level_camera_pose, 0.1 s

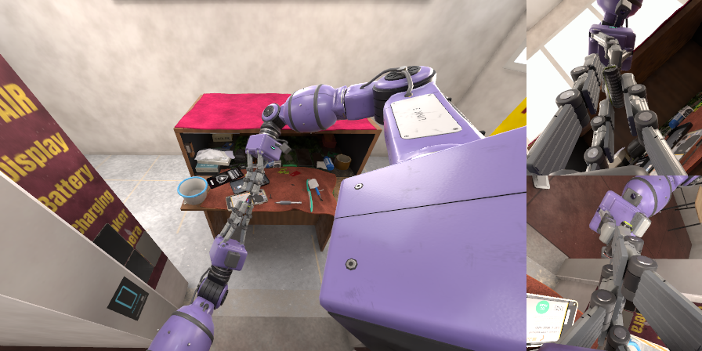R -39 405 393, -31 61 -73, -70 -67 -26, 0. L -56 440 335, 35 -60 72, 85 52 1, 16. Camera 1320, 0 67 74, 100 0 0
R490601348469561427430433474000 L486610334535440572585552501016

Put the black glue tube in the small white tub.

R491602348468561428411455502000 L486610333534441573563572529009
